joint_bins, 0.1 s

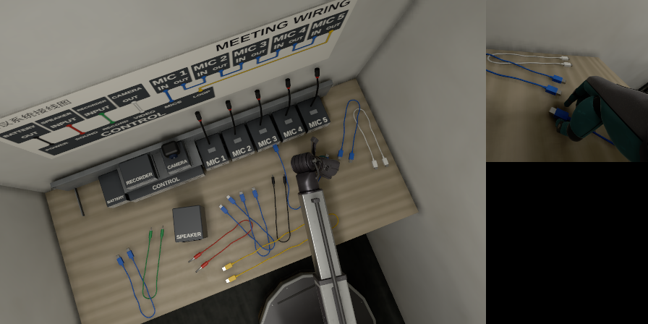R joints 13 97 272 -40 -100 123, 762 -295 23, 26 -22 -94, -70 -71 -3, 13, tips 15 25 122, 15 70 123, 6 36 87, -9 32 78, -18 32 70. Torso joints 393. Base. Camera 669 118 1404, 17 -7 -98, -42 -91 0

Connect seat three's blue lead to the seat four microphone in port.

128 128 128 128 128 128 36 128 128 128 128 128 128 128 128 128 128 128 128 128 128 128 128 128 128 128
